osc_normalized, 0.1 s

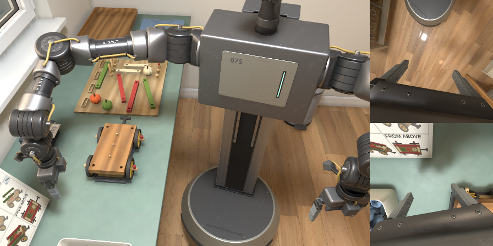R 486 -554 891, 0 0 -100, -90 -44 0, 96. L 367 298 939, 0 0 -100, -41 91 0, 110. Base. Camera 897 21 1761, -66 -21 -72, -30 95 0

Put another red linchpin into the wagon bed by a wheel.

[0.000, 0.000, 0.000, 0.000, 0.000, 0.000, -0.74, 0.000, 0.000, 0.000, 0.000, 0.000, 0.000, -1.00, -0.002, 0.000, -0.022]
